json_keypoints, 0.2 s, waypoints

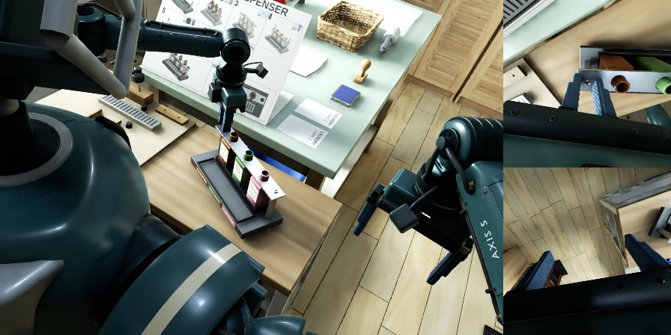R 358 -341 1080, 0 0 -100, 1 100 0, 110. L 562 134 922, 1 -1 -100, -54 -84 0, 20. Base. Camera -88 -310 1536, 64 34 -69, 59 -79 16
{"right": {"points": [357.7, -342.0, 1199.6, 357.0, -406.4, 1079.3, 358.1, -276.4, 1079.9]}, "left": {"points": [560.4, 135.4, 1041.7, 550.7, 117.5, 921.8, 572.4, 150.8, 921.7]}, "base": [0.0, 0.0, 0.000]}

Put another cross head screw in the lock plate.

{"right": {"points": [357.9, -341.8, 1199.5, 357.2, -406.3, 1079.2, 358.3, -276.3, 1079.8]}, "left": {"points": [559.8, 136.2, 1047.2, 550.1, 118.2, 927.3, 571.8, 151.7, 927.2]}, "base": [-0.2, 0.1, 0.000]}
